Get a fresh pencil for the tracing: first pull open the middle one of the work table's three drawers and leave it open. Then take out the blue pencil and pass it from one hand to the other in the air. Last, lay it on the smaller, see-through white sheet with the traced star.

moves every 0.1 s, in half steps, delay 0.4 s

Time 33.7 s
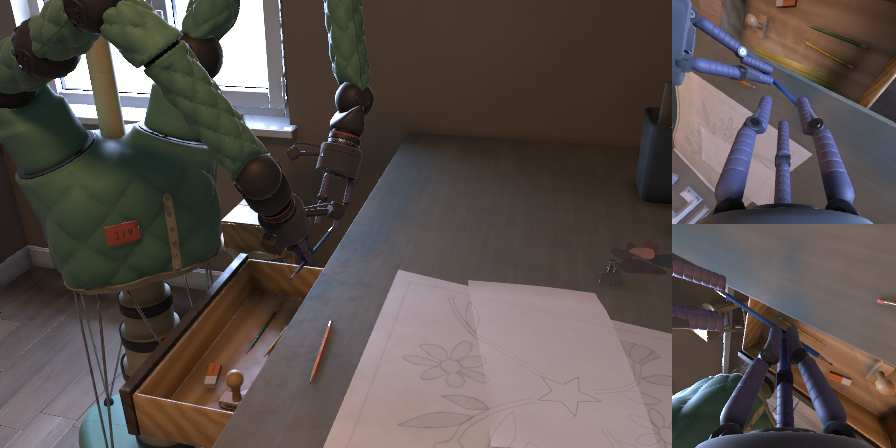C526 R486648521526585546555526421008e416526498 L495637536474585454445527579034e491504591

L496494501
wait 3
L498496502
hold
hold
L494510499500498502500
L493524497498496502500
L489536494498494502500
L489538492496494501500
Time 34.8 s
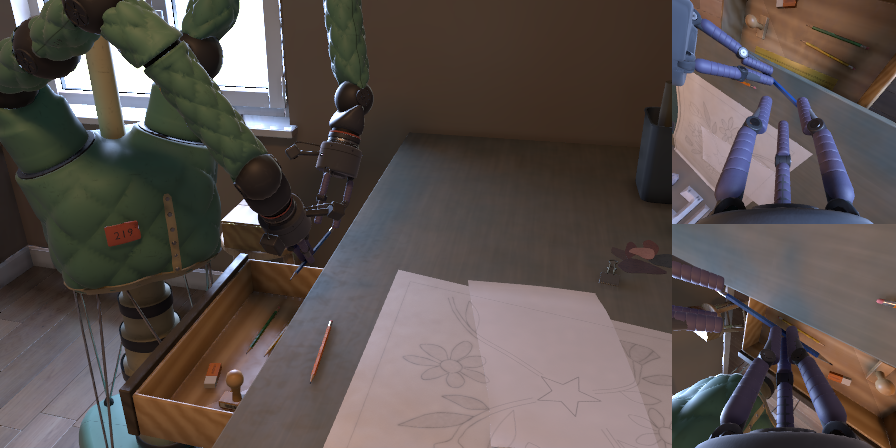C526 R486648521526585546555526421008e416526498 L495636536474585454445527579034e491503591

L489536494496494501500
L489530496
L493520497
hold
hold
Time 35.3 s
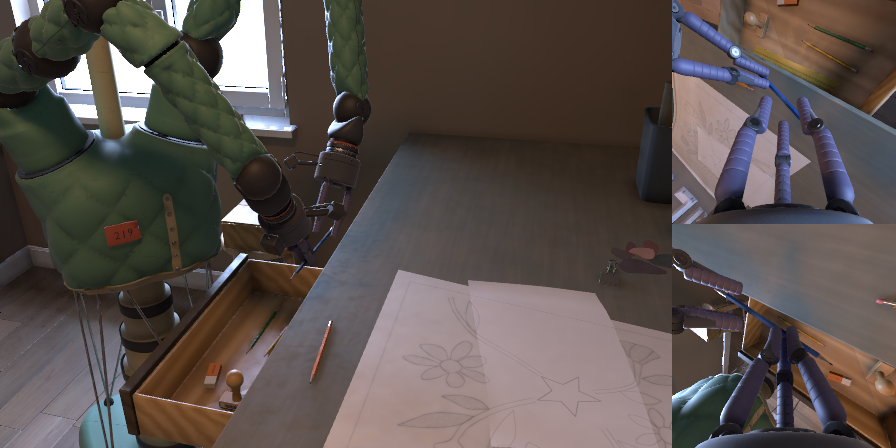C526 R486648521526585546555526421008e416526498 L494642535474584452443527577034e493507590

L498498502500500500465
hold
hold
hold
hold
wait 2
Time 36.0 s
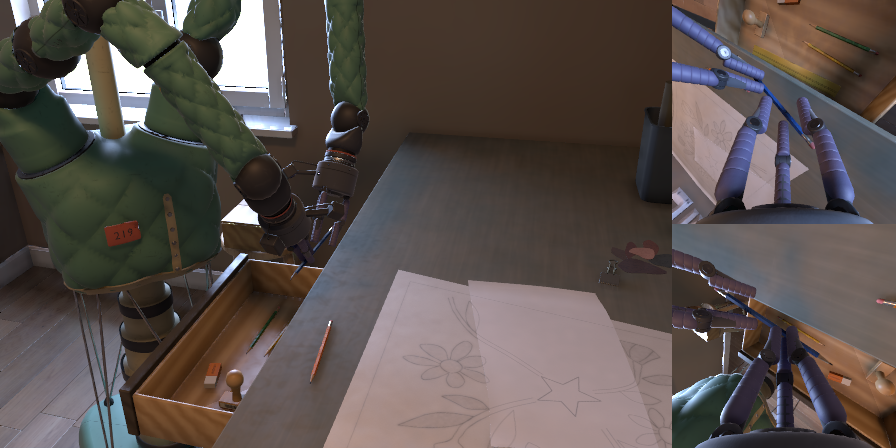C526 R486648521526585546555526421008e416526498 L493646535475583451442528576034e495512589

hold
R498498502500502500500
hold
hold
R498496500
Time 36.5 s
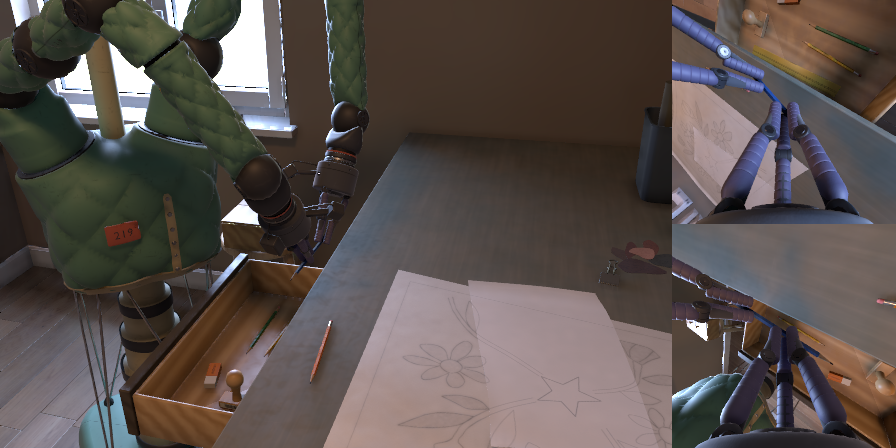C526 R486648521526585546555527421008e416526498 L493646535475583451442528576009e495512589

hold
hold
R498496500500500500520
hold
hold
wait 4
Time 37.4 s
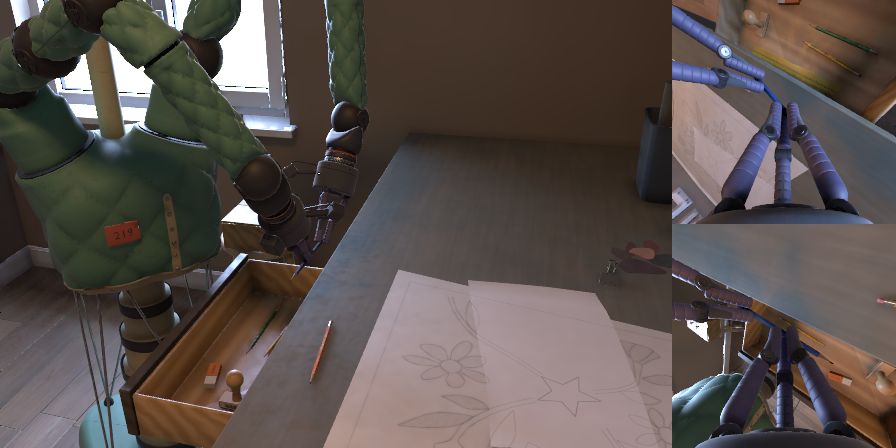C526 R486648521526585546555527421008e416527498 L493646535475583450442528576008e495512589

hold
R494486497
R492466490
R484442477500500500506 L510498492498496500500
R475422459 L529498477498490500500
R465416440500500500523 L557502458496484499500
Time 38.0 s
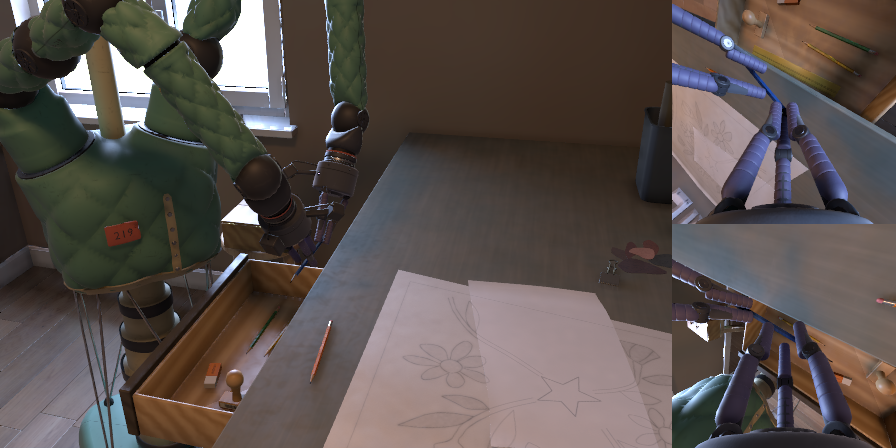C526 R486648520526585546555527421028e416527498 L493646535475583451442528576008e495512589

R456422422 L585504441496478499500
R450432411500500500537 L603504430494472499500
R448444409 L614504424494470501500
R454454420500500500522 L617504420494468501500
R463466438 L619504421494468499500
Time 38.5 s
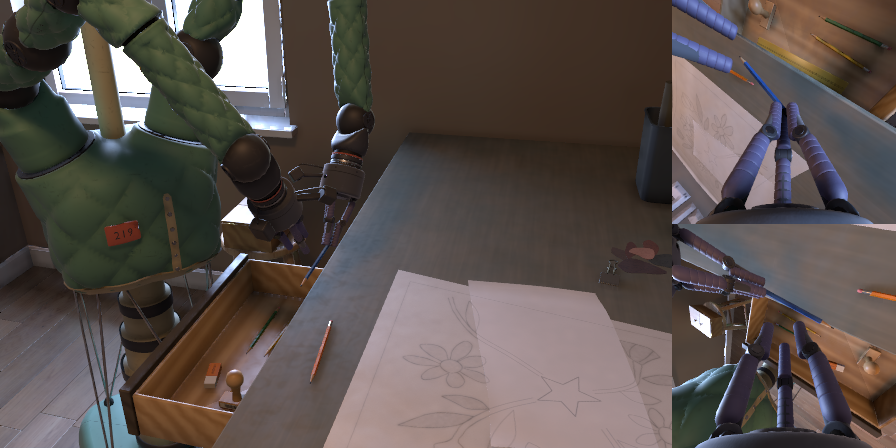C526 R481635512526585546555526421033e407517495 L500646529478582448437528572008e497514587

R475478461 L621504419494466499500
R486486477 L621504419494466499500
L621504419494466499500
L621506421494468499500
L621506421492468499500
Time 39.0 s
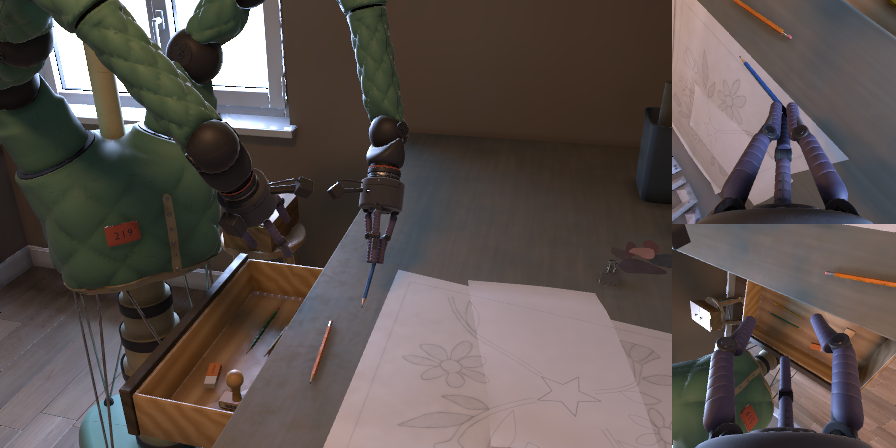C526 R474627498527585546554526420070e398513490 L521648516487581442424530558008e502519582

L621504419492468499500
L621506421494468499500
L619512421494468499500
L612526426494472499500
L600546434496476499500
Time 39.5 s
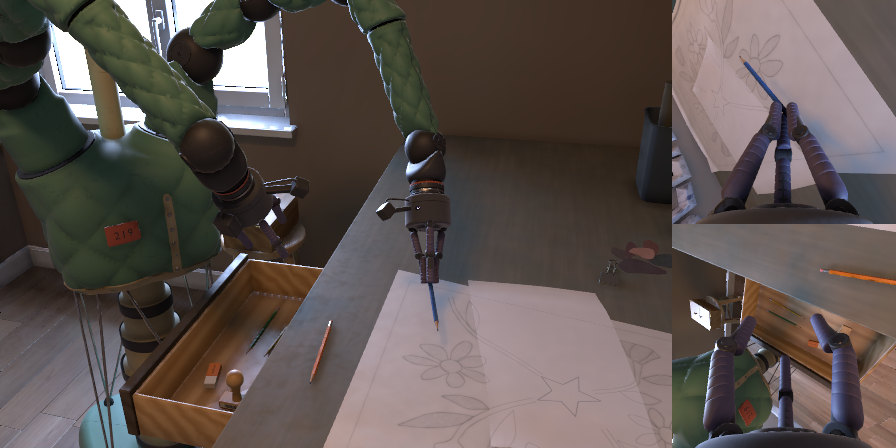C526 R473626496526585546555526420070e397513489 L547650498501578438413532538008e509531572

L579558448496484499500
L556560464498488498500
L533554478
L516544491498496498500
L507532497
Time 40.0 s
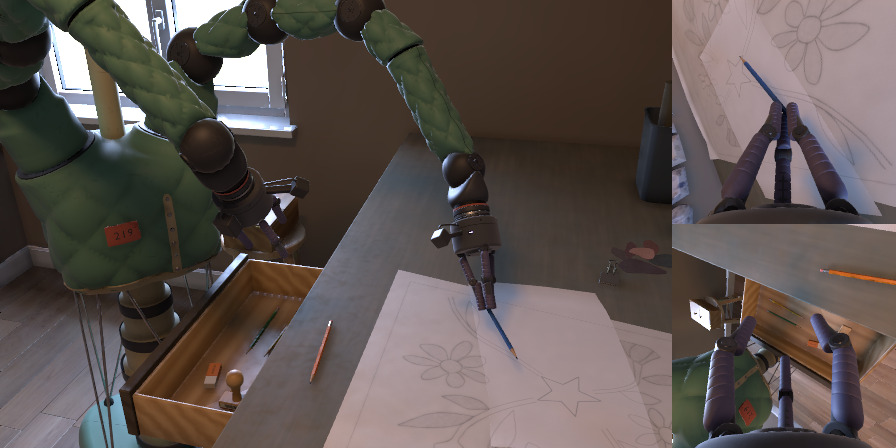C526 R473626496526585546555526420070e397513489 L567655485511577437408532522008e512543564

L500518500
hold
hold
hold
hold
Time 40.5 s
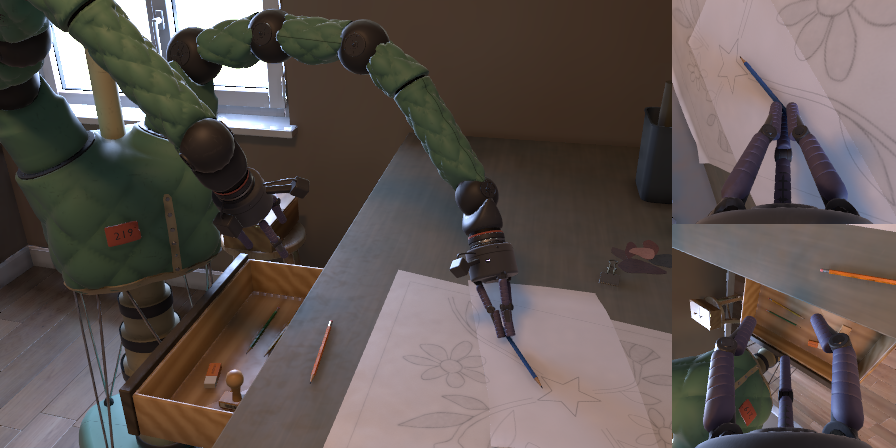C526 R473626496526585546555526420070e397513489 L573665481514576436407533518008e514558559

L496498501502500500515
hold
hold
hold
hold
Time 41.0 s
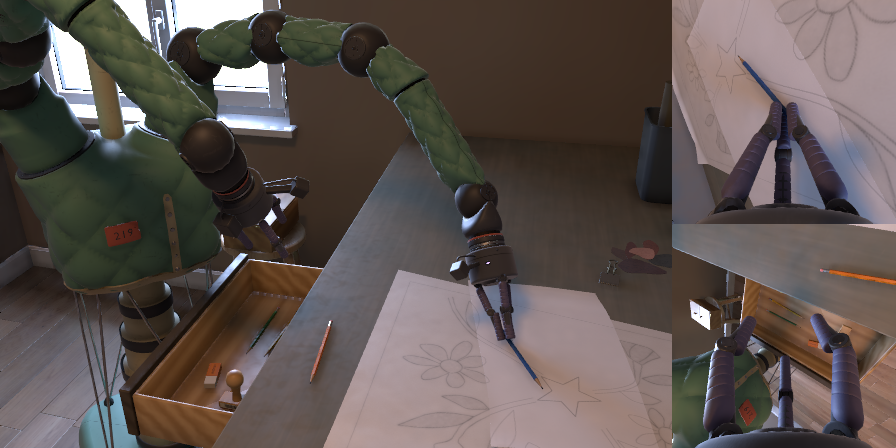C526 R473626496526585546555527421070e397513489 L573666481514575436407533518008e514559559

hold
hold
hold
L495498503
L495480503
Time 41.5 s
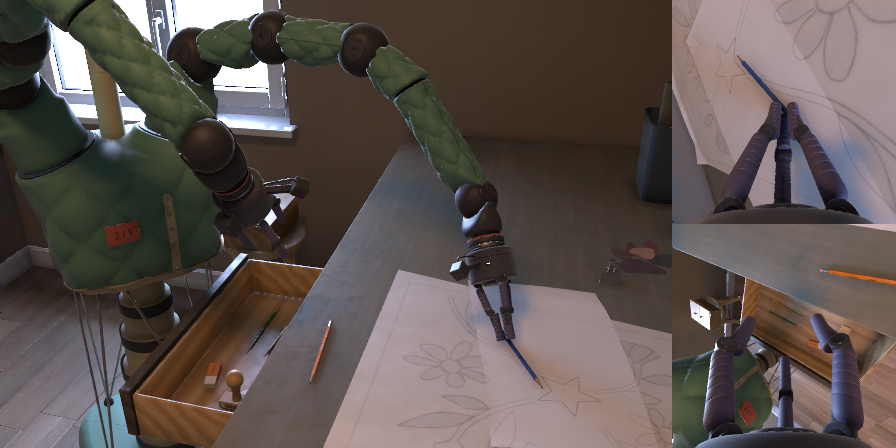C526 R473626496526585546555527421070e397513489 L573666481514576436407533518013e514559559

L495456505500500500518
L493424513
L494400523500500500536
L489388537
L488384542500500500538
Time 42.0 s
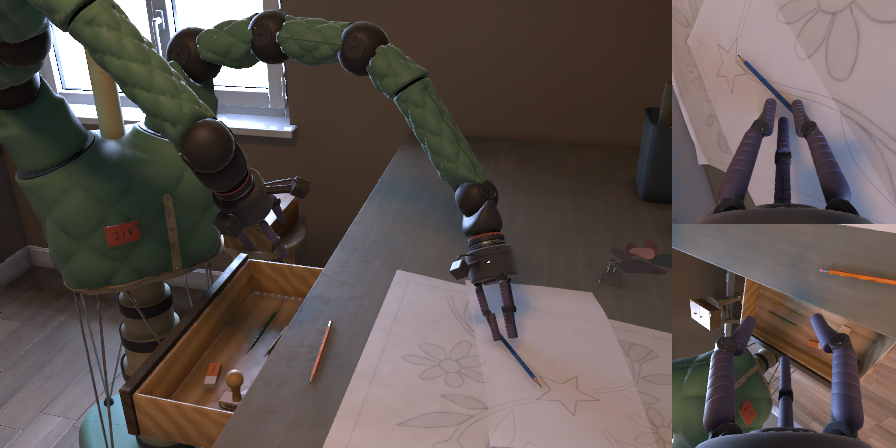C526 R473626496526585546555527421070e397513489 L573665481514576437407532518023e514559559

L485388544
L486398542500502500506
L487418534
L491440527
L493464517
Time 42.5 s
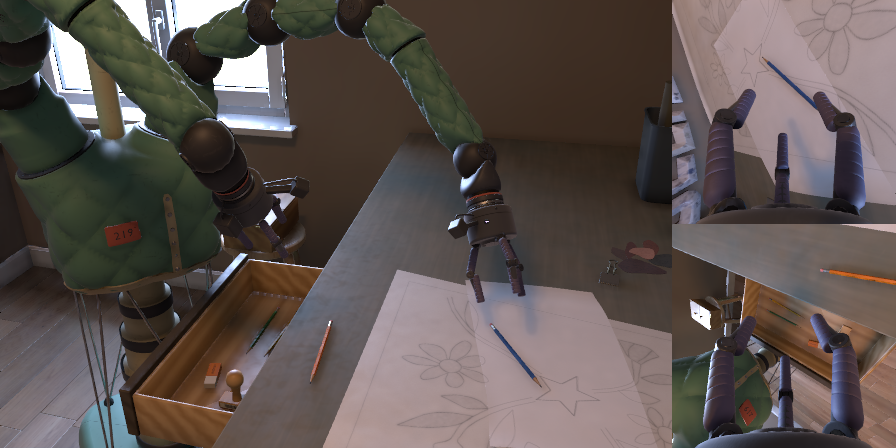C526 R473626496526585546555527421070e397513489 L572644487515576436407533518074e512538566

hold
hold
hold
hold
hold
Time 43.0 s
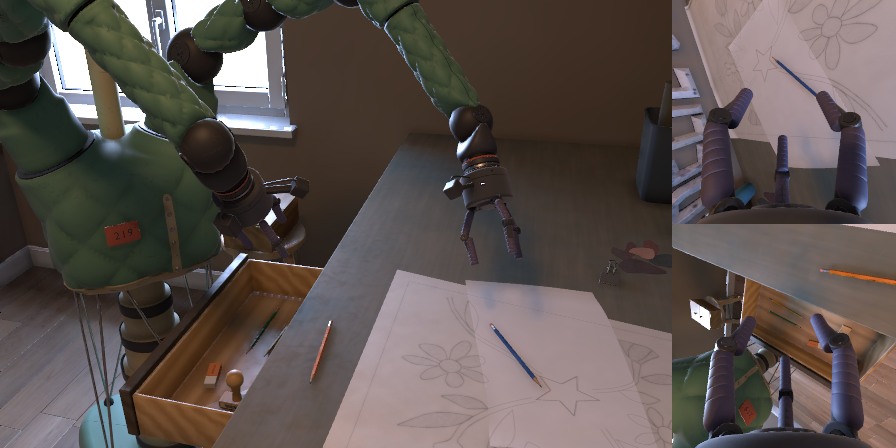C526 R473626496526585546555527421070e397513489 L571633492514576436407533518080e509529570

hold
hold
hold
hold
hold
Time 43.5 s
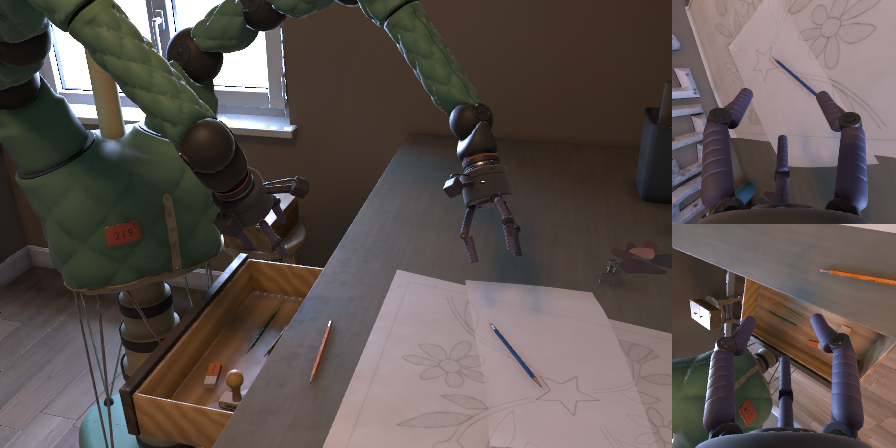C526 R473626496526585546555527421070e397513489 L571633492514576436407533519080e509528570

hold
hold
hold
hold
hold
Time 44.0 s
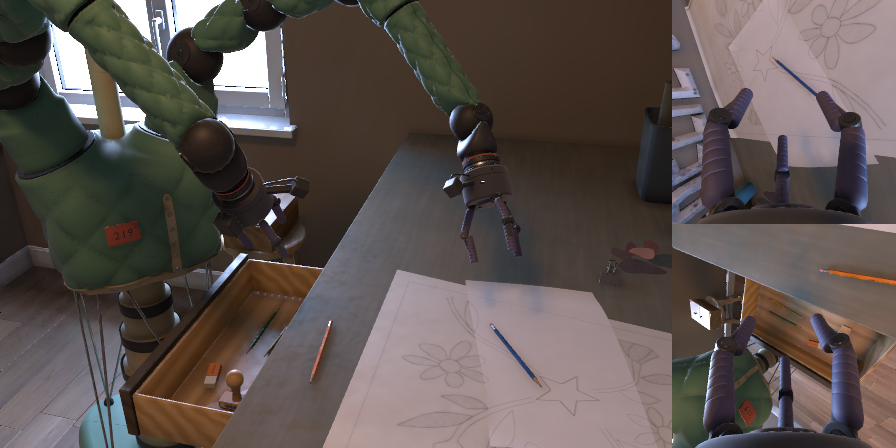C526 R473626496526585546555527421070e397513489 L571633492514576436407533519080e509528570

done
